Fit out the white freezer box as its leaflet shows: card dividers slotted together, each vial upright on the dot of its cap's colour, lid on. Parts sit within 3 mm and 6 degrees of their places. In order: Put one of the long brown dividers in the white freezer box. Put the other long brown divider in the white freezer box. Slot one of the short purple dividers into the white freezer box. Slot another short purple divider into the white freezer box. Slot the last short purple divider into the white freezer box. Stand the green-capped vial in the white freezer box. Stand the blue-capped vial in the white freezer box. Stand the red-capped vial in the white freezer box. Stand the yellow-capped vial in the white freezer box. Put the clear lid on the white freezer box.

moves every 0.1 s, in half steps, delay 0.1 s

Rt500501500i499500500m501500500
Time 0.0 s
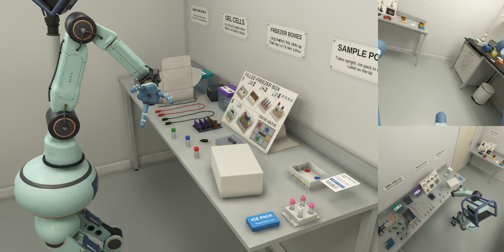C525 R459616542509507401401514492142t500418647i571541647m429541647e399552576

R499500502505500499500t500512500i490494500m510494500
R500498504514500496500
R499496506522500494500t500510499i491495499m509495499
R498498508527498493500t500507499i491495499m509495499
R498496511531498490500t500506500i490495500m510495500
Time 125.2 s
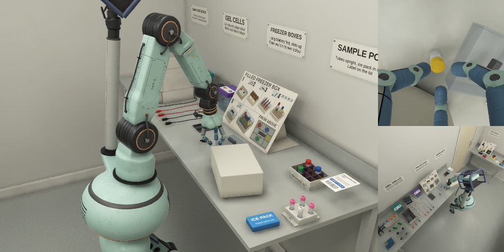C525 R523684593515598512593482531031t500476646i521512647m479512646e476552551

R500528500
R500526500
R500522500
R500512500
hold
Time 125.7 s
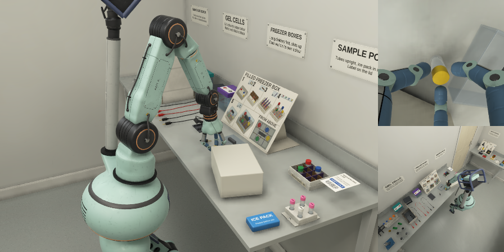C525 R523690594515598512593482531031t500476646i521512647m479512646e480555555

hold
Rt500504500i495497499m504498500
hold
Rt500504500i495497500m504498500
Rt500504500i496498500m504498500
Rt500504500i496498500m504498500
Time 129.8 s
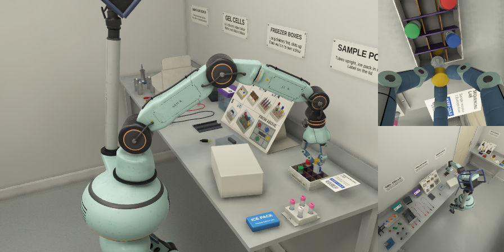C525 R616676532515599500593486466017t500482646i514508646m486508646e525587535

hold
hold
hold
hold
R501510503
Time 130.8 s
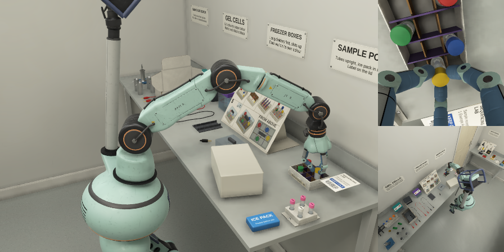C525 R617685532514599499593486465018t500482646i514508646m485508646e527591535

R500520500
R500512500
R500506500
hold
hold
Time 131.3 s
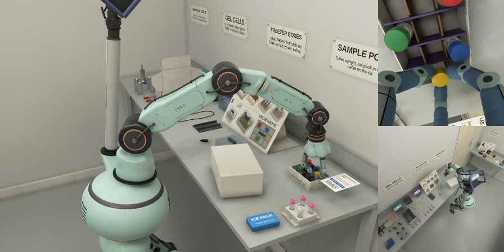C525 R617688532515599499593486465018t500482646i514508646m485508646e528592535

hold
Rt500504498i496497498m504497498
Rt500501500i499500500m501500500
Rt500498500i502501500m498501500
Rt500496500i504502500m496502500
Rt500494500i506503500m495503500
Rt500496500
hold
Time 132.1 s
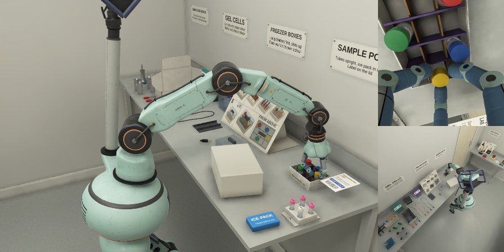C525 R617688532515599499593486465028t500477647i519511647m481511646e528592535

hold
R500490500
R500474500
R499458502501498494500
R496448502500494484500
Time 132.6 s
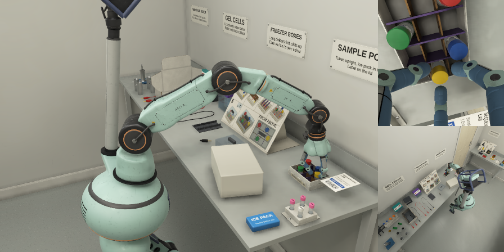C525 R617684532515599499593485466032t500476646i521512647m479512646e526589535

R485438510499490478500
R472422525498484476500
R455426546497480477500
R439448562498480483500
R430470573498478487500
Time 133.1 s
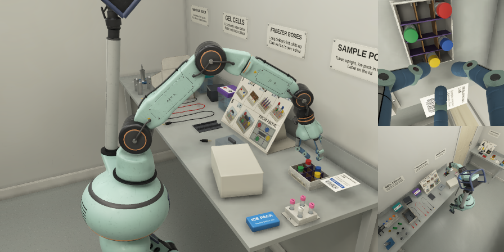C525 R610667540534594501592467478032t500476646i521512647m479512646e508569539

R425486577500478493500
R424496579500480496500
R424500579501480498500
R424500579499478502500
R424500579498478503500
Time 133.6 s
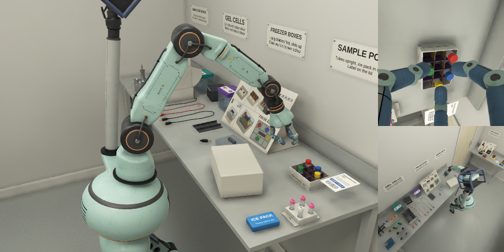C525 R589664561540591508592461497032t500476646i521512647m479512646e492558544

R426500580499478506500
R426498580499480509500
R426500580498478511500
R423500581496478511500
R426504580495478513500
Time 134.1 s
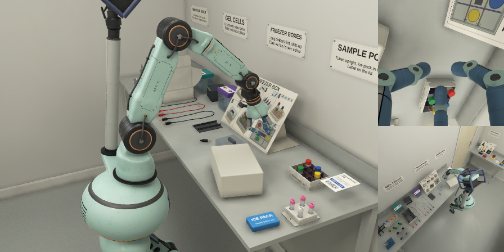C525 R569664583532594513593466516032t500476646i521512647m479512646e483555548

R427512578494480515500
R431528576492478518500
R437544570490478522500
R450552559487482523500
R464552542487486523500
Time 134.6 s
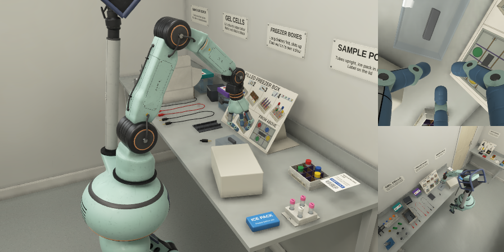C525 R550671603514599509591483537032t500476646i521512647m479512646e486558557

R478542526488488521500
R488530514491492516500
R493518508494496510500
hold
hold
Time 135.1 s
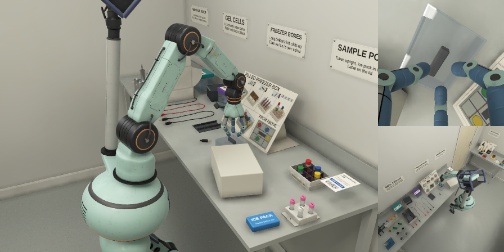C525 R545680608500600500590500545032t500476646i521512647m479512646e493564564

hold
R500512500
R500524500
R500528500
R500524500
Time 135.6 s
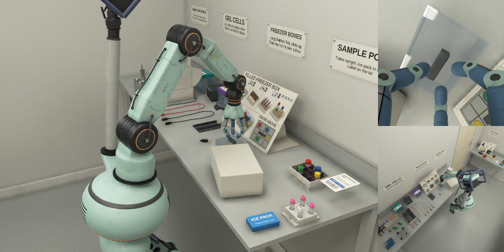C525 R545683608500600500590500545032t500476646i521512647m479512646e494566565

R500520500
R500516500
R500510500
hold
hold
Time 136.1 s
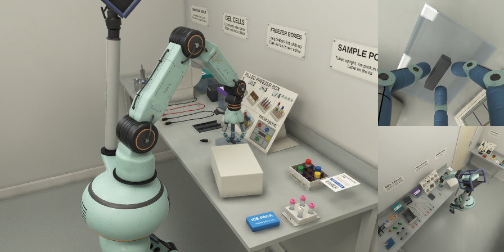C525 R545688608500600500590500544032t500476646i521512647m479512646e496567567

hold
Rt500505500i495497499m504498500
Ri495497499
Rt500505500i495498500
Rt500505500i496498500m504498500
Rt500505500i496498500
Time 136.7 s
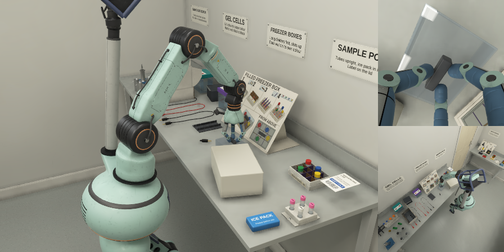C525 R545687608500600500590500545022t500481647i516510647m483510646e496567567

Rt500499500i500499500m504498500
Ri501500500m504497500
Rm504497500
Rm505497500
Rm505496500
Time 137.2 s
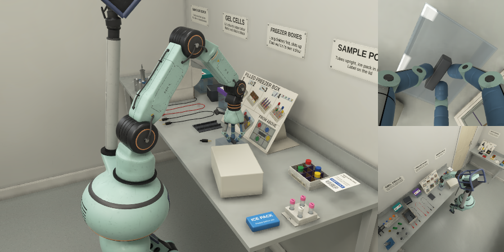C525 R545687608500600500590500545020t500480647i516509647m487508647e496567567

Rm505496500
Rt500506498i494496497m506496496
Rt500514493i484491491m515491489
Rt500522489i476486485m522486482
R500490500501498498500t500522488i480487486m520484483
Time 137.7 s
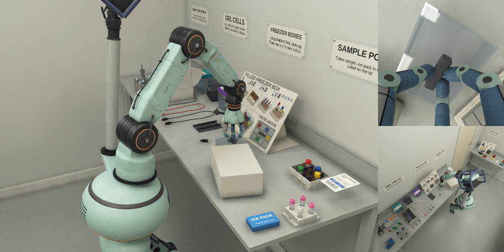C525 R545688608500600500590500544008t500482646i507507643m495507644e496567567

R500474500502498497500i485488489
R500458500505500491500i486487489m517483485
R499444497511502485500
R501428494515502481500i487487489m516482485
R506408490516502479500
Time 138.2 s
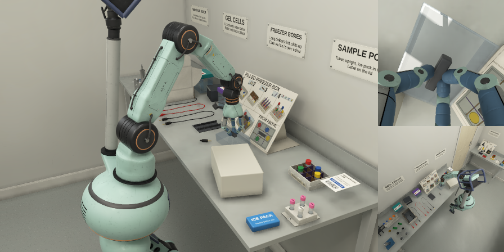C525 R545675608510599508589487544007t500482646i507506643m495507644e487559559

R514396483513502482500
R523400476509502484500i487486490m515481486
R539410465506502485500
R555428449505502487500
R569452436503504488500
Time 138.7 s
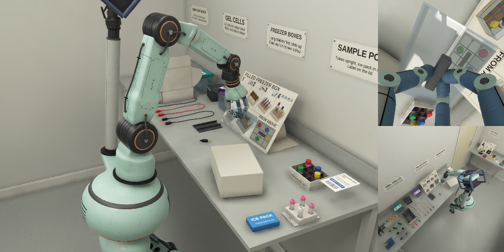C525 R554650600525595517586470540007t500482646i507506643m495506645e474551547

R578478429498504487500i488486489m514481485
R580494426496504486500
R580500426497504489500i489486490m514480485
R580502426495504493500
R582500425492504493500t500522488i490486490m513480486
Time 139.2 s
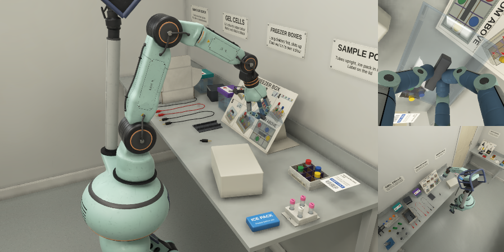C525 R575647580535593514584463538007t500482646i507506643m495506645e480553545

R582502425493504496500
R580502426494504499500
R581504424492504502500
R580510426492502507500i491486491m512480486
R578526429492502509500
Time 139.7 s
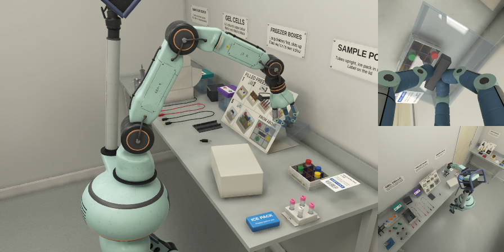C525 R597648559534594506586467538007t500481646i507505643m495505645e496560543

R571544437492504514500
R562562445492504521500t500523487i492486492m511479487
R554580455494502527500
R541578466496502530500
R525558480496502530500
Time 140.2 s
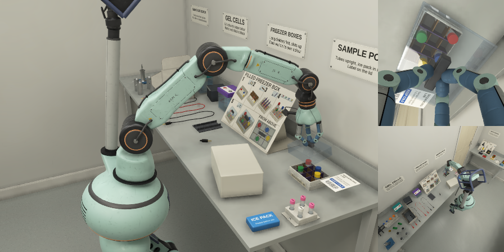C525 R613665545512599501592488537007t500481646i507505643m495505645e521582540

R515536490498500524500
R507522495497500517500i493486492m510479487
R505514496498500511500
hold
Ri494486493
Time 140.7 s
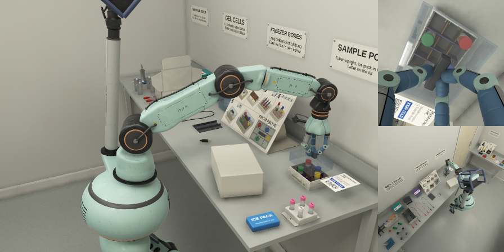C525 R615671543497600499593503537007t500481646i507505643m495505645e530597539

hold
hold
R497510501501504494500
R490518501501506487500i495485493m510480488
R487518502501504487500
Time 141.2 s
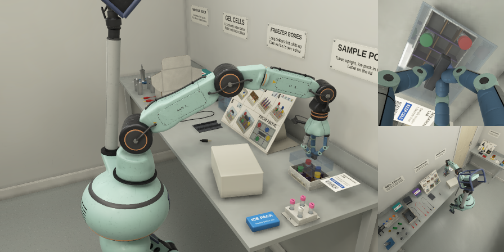C525 R614673543502600500594498535007t500481646i507505643m495505645e528592540

R490514501499502490500
R497516501
R500514500t500524486i495484493
R503510499
R503504499
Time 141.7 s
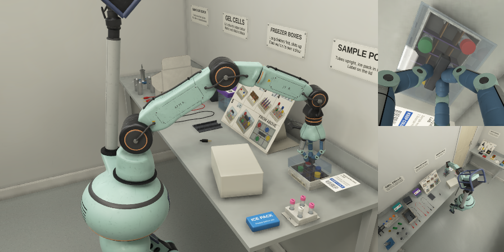C525 R613677543507600499594494534007t500481646i508504644m495505645e526589540

R505504499501500505500
R508506498502500508500
R506510497503500511500
R504510498504500509500
R503510499501500505500
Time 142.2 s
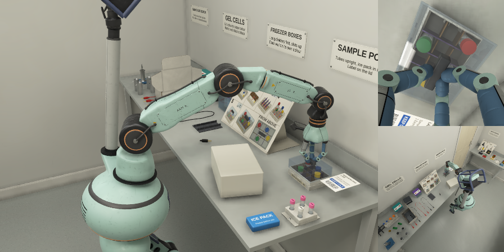C525 R614679543500600501594500534007t500481646i508504644m495505645e530596539

R500508500t500525486i495485493m509481489
R500508500
hold
hold
hold
R500516500502500501500
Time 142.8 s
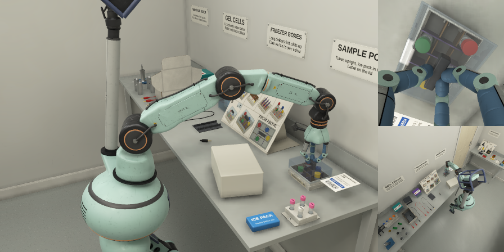C525 R615680543499600501594501534007t500481646i508504644m495505645e531598539

R501528498
R502532497501500503500
R501534498502500504500
R501526498
R501520498t500522489i482490486m519487483
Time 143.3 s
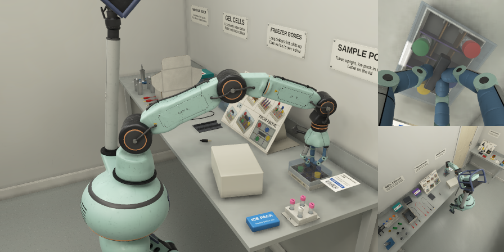C525 R615683543498600503594501534007t500481646i508504643m496505644e532601538

R501514498
R501506498
R503504499
hold
hold
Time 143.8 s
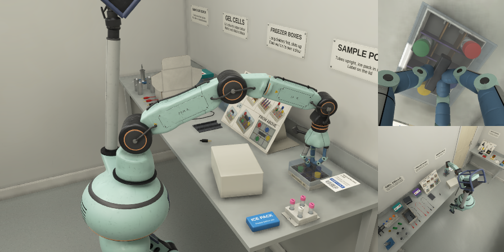C525 R615683542497600503594502534007t500482646i507506643m496506644e532601538

R501512498
R501520498
R501524498
R501530498
Rm518486485
R503526499i483488488
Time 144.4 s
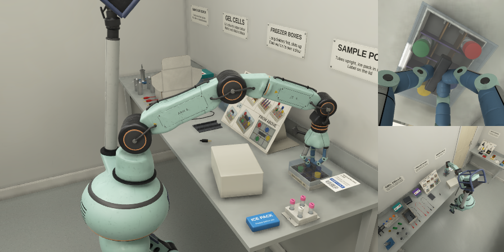C525 R615683542498600503594501534007t500482645i507506642m497506643e533601538

R503514499
R503504499
R503502499
Ri483488487
hold
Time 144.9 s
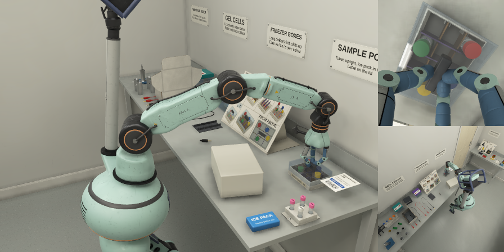C525 R615683542497600503594502534007t500482645i507506643m496506644e532601538

hold
Rt500511495i491494494m510492493
Rt500499500i499500500m501500500
Rt500498500i502501500m498501500
Rt500496500i503502500m497502500
Rt500493500i509504501m488506501
Rt500491500i510505502m486505501
Rt500491501i510504503m487504502
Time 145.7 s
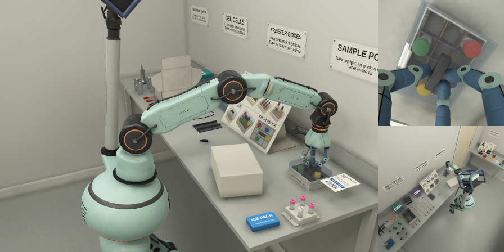C525 R615683542497600503594502534025t500474646i515510644m487511644e533601538

Rt500493501m489503502
Rt500501501i504502501
R500500500t500504499i497498499m500498500
R500492500t500512496i488493494m510493495
R500476500t500517493i480488489m519488490
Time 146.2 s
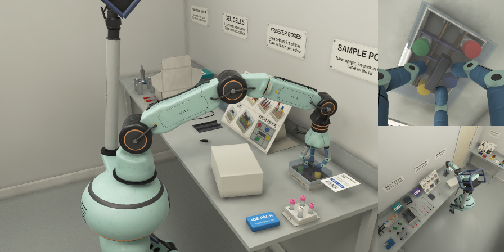C525 R615683542497600503594502534027t500474645i517510644m483510644e532600538

R496460500499500495500t500513495i485491491m516491492
R488452500500500484500t500494504i513507506m488507506
R479444500499500474500
R469440498499500469500
R464440498500500468500i506504502
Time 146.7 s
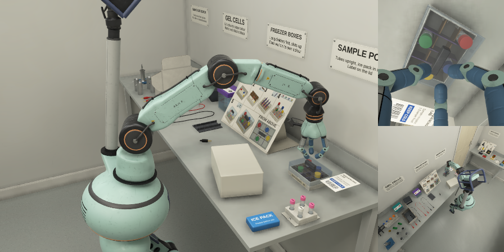C525 R611669542514599502593486534032t500475646i521512646m480512646e520581539

R467448497500500472500
R473458498500502477500
R479470500498502483500
R487480499500500488500
hold
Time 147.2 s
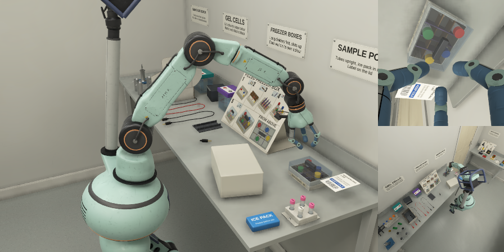C525 R605659542534594502588467534035t500474647i522513647m478513647e504566539

hold
R500500500
hold
hold
hold
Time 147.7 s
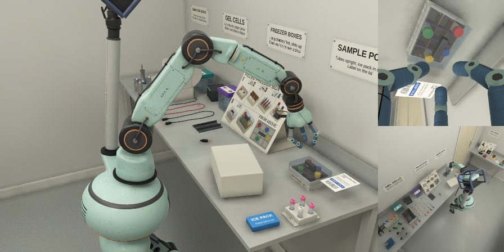C525 R605658542534594502588467534035t500474647i522513647m478513647e504565539

hold
hold
hold
hold
hold
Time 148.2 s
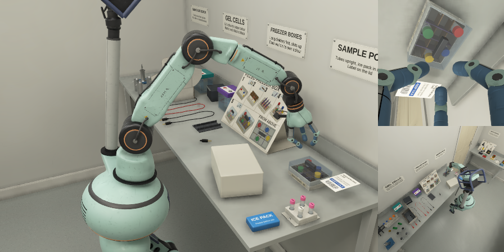C525 R605659542534594502588467534035t500474647i522513647m478513647e504565539

hold
hold
hold
hold
hold
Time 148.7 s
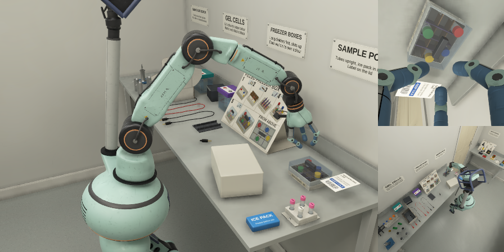C525 R605659542534594502588467534035t500474647i522513647m478513647e504565539

done
